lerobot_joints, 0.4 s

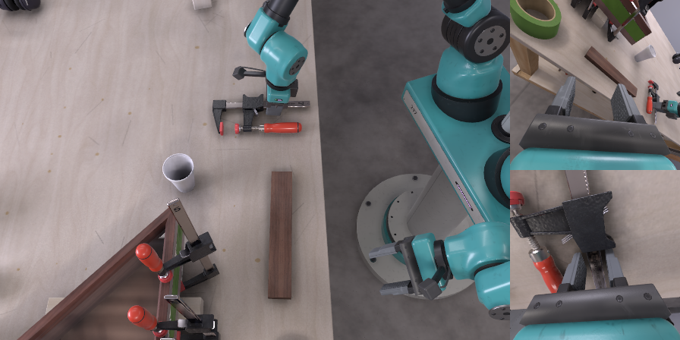R joints 4 30 111 140 -35 46, 552 -233 915, 15 -4 -99, -32 -95 -1, 33. L joints 18 8 131 127 23 44, 509 284 1050, 84 -24 -49, -1 -91 41, 59. Camera 758 445 1923, -9 -45 -89, -95 30 -6
{"right_j1.pos": 4.1, "right_j2.pos": 30.4, "right_j3.pos": 110.7, "right_j4.pos": 139.6, "right_j5.pos": -34.6, "right_j6.pos": 45.8, "right_grip.pos": 35, "left_j1.pos": 18.4, "left_j2.pos": 7.9, "left_j3.pos": 131.2, "left_j4.pos": 126.5, "left_j5.pos": 23.0, "left_j6.pos": 43.9, "left_grip.pos": 63}

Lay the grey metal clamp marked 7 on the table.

{"right_j1.pos": 3.9, "right_j2.pos": 29.5, "right_j3.pos": 110.5, "right_j4.pos": 140.5, "right_j5.pos": -35.6, "right_j6.pos": 44.9, "right_grip.pos": 50, "left_j1.pos": 18.4, "left_j2.pos": 7.9, "left_j3.pos": 131.2, "left_j4.pos": 126.5, "left_j5.pos": 23.0, "left_j6.pos": 43.8, "left_grip.pos": 63}
